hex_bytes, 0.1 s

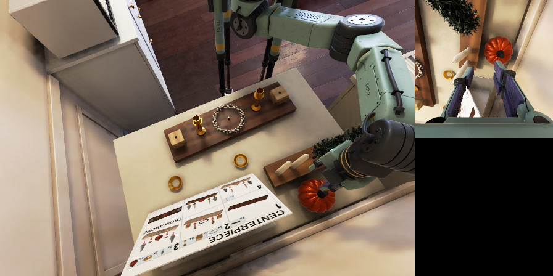R 243 543 93, -1 100 1, 53 1 -85, 42. Base. Camera 754, -11 93 36, 99 12 0

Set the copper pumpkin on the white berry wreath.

8388AB8B2800800800A73800800800
